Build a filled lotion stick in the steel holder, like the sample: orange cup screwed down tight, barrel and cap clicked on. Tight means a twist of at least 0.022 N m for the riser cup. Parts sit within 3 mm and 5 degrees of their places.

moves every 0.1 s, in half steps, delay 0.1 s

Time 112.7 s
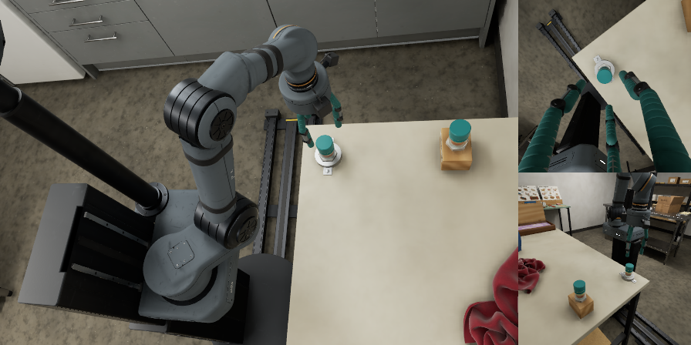C561 R466733385500600500600500503078e433635343

hold
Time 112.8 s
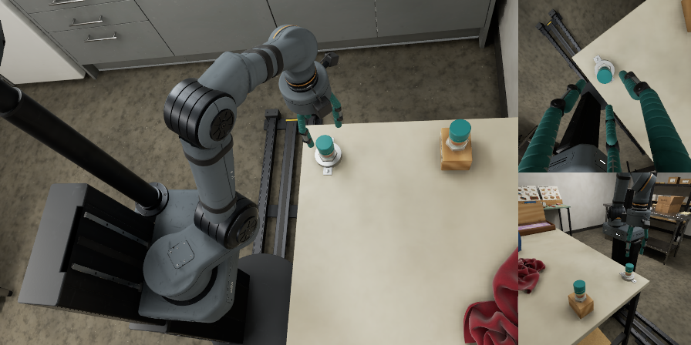C561 R466733385500600500600500503078e433635343

done
